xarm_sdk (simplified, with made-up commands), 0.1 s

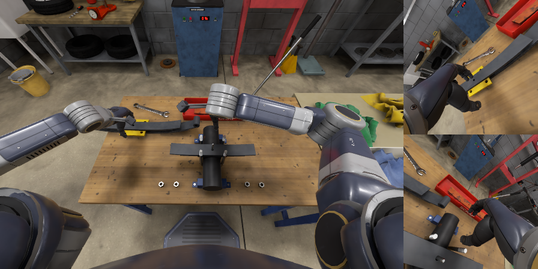R 477 -52 194, 2 -10 -99, 100 -2 2, 65, tips 15 7 125, 24 87 125, 6 87 126, -9 40 66, -22 39 59. L 486 315 129, 2 9 -100, -100 2 -2, 64, tips 15 -7 124, 23 -87 125, 6 -87 125, -10 -40 66, -21 -39 59. Base. Head 0 56. Camera 105 1 644, 56 0 -83, 0 -100 0
right.set_servo_cartesian([476.8, -52.4, 194.2, 178.6, 5.6, 88.8])
right.set_gripper_position(575)
right.move_thumb(14.7, 6.8, 124.5)
right.move_index(23.7, 86.6, 125.5)
right.move_middle(6.3, 86.8, 125.5)
right.move_ring(-9.5, 39.9, 65.8)
right.move_little(-21.5, 38.7, 59.1)
left.set_servo_cartesian([485.7, 314.9, 128.6, -178.8, 5.3, -91.2])
left.set_gripper_position(571)
left.move_thumb(14.7, -7.1, 124.4)
left.move_index(23.4, -86.5, 125.4)
left.move_middle(6.4, -86.6, 125.4)
left.move_ring(-10.0, -40.1, 65.8)
left.move_little(-21.2, -39.5, 59.4)
base.move(0.0, 0.0, 0.0)
head.move(0.1, 56.1)

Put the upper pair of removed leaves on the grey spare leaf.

right.set_servo_cartesian([492.9, -9.6, 183.7, 178.6, 6.7, 88.8])
right.set_gripper_position(579)
right.move_thumb(14.8, 6.9, 124.5)
right.move_middle(6.2, 87.8, 125.5)
right.move_ring(-9.5, 39.8, 65.7)
right.move_little(-21.3, 38.8, 59.1)
left.set_servo_cartesian([504.8, 360.4, 120.6, -178.4, 6.7, -91.2])
left.set_gripper_position(568)
left.move_thumb(14.7, -7.4, 124.4)
left.move_ring(-10.1, -40.0, 65.5)
left.move_little(-20.9, -39.5, 59.4)
base.move(-0.1, 0.1, 0.0)
